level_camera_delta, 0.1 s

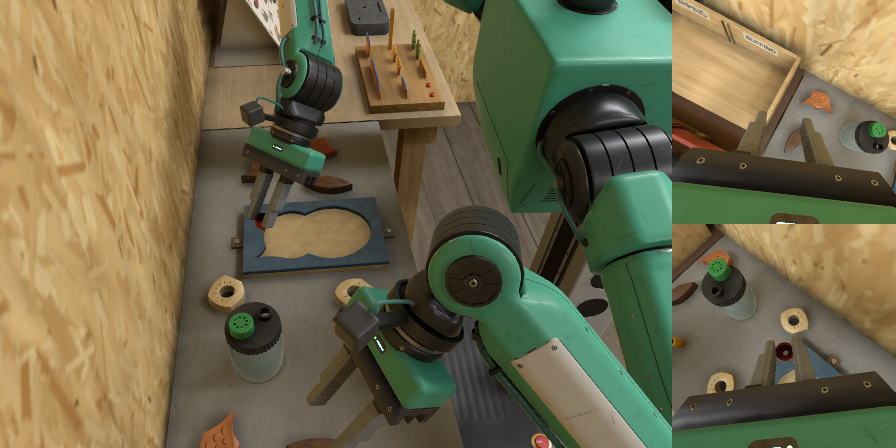R -110 593 597, -36 78 -51, -83 -2 56, 20. L -1 500 235, -53 81 -24, -41 0 91, 42. Camera 729, 0 71 70, 100 0 0

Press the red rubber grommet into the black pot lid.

R518480441499486501480 L500500500
